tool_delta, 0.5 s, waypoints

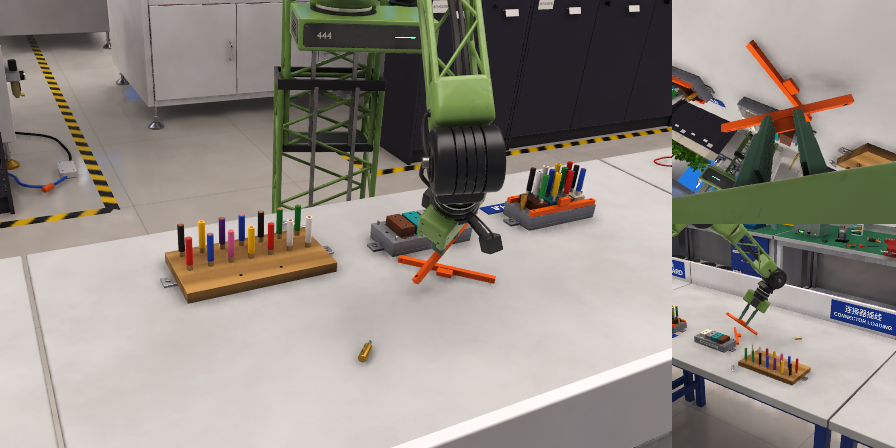R 206 513 944, 8 82 57, -61 50 -62, 25. Base. Camera 583, 3 46 89, 100 -6 0

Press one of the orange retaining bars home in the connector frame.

R449440556473462559475 B500500500
